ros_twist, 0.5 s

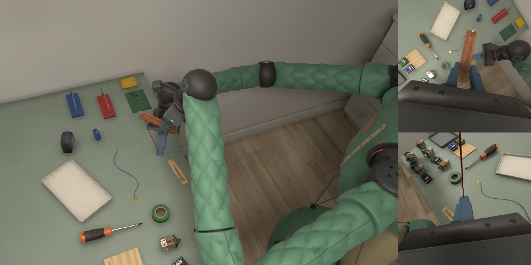R 775 336 919, -24 75 -61, 95 31 1, 0. L 720 387 1164, 42 0 -91, 0 -100 -1, 24. Camera 390 992 1988, 22 -59 -78, -89 -44 8

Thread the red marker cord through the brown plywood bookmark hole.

right_twist: {linear: {x: 0.000, y: 0.000, z: 0.000}, angular: {x: 0.00, y: 0.00, z: 0.00}}
right_gripper: {position: 0.000}
left_twist: {linear: {x: 0.001, y: 0.001, z: 0.008}, angular: {x: 0.00, y: 0.00, z: 0.00}}
left_gripper: {position: 0.018}
